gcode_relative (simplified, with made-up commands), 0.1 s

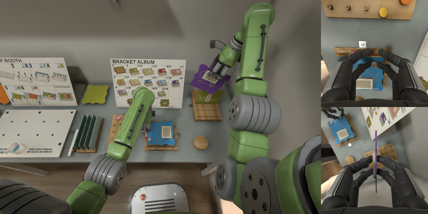R 570 -294 318, 8 22 -97, 91 -41 -2, 2, tips 19 -8 146, 18 10 146, -18 9 146, -18 -8 146. L 471 39 58, 0 3 -100, 100 -8 -1, 15, tips 18 16 147, 18 -15 147, -18 -15 147, -18 14 146. Base. Head -5 57. Camera 104 -7 796, 54 -5 -84, -9 -100 0

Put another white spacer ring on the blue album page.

T1 G91 G1 X-3.3 Y8.2 Z-3.1 A2.6 B1.7 C-3.0 S0.0
T2 G91 G1 X0.1 Y0.3 Z-2.6 A0.0 B0.0 C0.0 S28.5
T2 M100 (middle) 0.0 -1.1 -0.1
T2 M100 (ring) 0.0 1.6 0.3
